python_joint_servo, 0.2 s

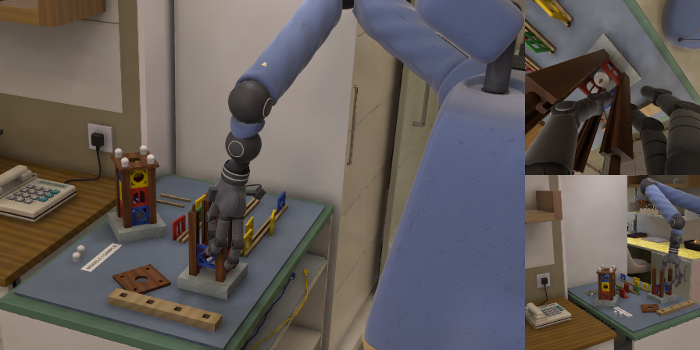R joints 115 21 -120 126 -59 -6 43, 629 -12 124, 22 7 -97, -83 53 -15, 22, tips 0 -12 176, 15 57 178, -15 8 177. Torso joints 649. Base. Camera -287 1128 930, 53 -75 -39, -81 -58 4
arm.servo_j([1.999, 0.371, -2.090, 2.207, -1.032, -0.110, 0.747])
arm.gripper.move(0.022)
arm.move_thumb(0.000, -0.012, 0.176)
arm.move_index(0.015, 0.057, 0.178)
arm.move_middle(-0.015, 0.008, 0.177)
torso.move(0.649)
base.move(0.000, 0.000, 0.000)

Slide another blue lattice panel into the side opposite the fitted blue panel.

arm.servo_j([1.993, 0.370, -2.093, 2.207, -1.030, -0.119, 0.747])
arm.gripper.move(0.006)
arm.move_thumb(0.000, -0.008, 0.175)
arm.move_middle(-0.015, 0.003, 0.175)
